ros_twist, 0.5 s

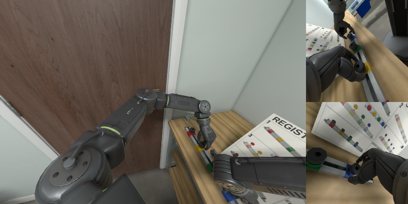R 419 -62 53, 0 0 -100, 62 -78 0, 31, tips 12 9 105, 13 69 105, 5 37 61, -8 34 54, -18 32 48. L 527 106 53, 0 0 -100, 45 90 0, 27, tips 12 -12 104, 13 -66 105, 5 -37 62, -8 -33 55, -18 -33 49. Base. Camera 117 63 548, 57 59 -57, 71 -70 0

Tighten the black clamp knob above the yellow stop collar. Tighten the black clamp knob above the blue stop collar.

right_twist: {linear: {x: 0.001, y: 0.000, z: 0.001}, angular: {x: 0.00, y: 0.00, z: 0.00}}
right_gripper: {position: 0.031}
right_thumb: {thumb_x: 0.000, thumb_y: 0.000, thumb_z: 0.000}
right_index: {index_x: 0.000, index_y: 0.000, index_z: 0.000}
right_middle: {middle_x: 0.000, middle_y: 0.000, middle_z: 0.000}
right_ring: {ring_x: 0.000, ring_y: 0.000, ring_z: 0.002}
right_little: {little_x: -0.001, little_y: 0.000, little_z: 0.002}
left_twist: {linear: {x: -0.001, y: 0.000, z: 0.001}, angular: {x: 0.00, y: 0.00, z: 1.12}}
left_gripper: {position: 0.002}
left_thumb: {thumb_x: -0.001, thumb_y: -0.016, thumb_z: 0.002}
left_index: {index_x: -0.001, index_y: 0.017, index_z: 0.002}
left_middle: {middle_x: -0.002, middle_y: 0.000, middle_z: 0.003}
left_ring: {ring_x: 0.000, ring_y: 0.002, ring_z: 0.002}
left_little: {little_x: 0.000, little_y: 0.000, little_z: 0.000}
cmd_vel: {linear: {x: 0.000, y: 0.000}, angular: {z: 0.000}}
